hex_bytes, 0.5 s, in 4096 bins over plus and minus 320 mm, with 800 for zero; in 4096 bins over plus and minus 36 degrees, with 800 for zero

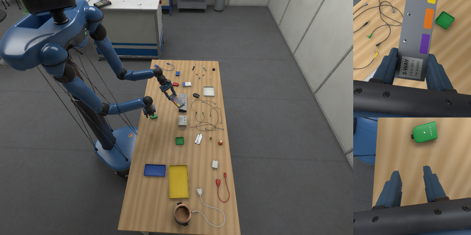R -230 1271 976, -6 98 17, 94 0 34, 40. L -41 1148 1071, 49 75 -45, -81 19 -56, 49. Base. Camera 2206, 0 80 60, 100 1 0

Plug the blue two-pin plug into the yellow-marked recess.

80080080080080080094280080080080080080094380D8CBBCB
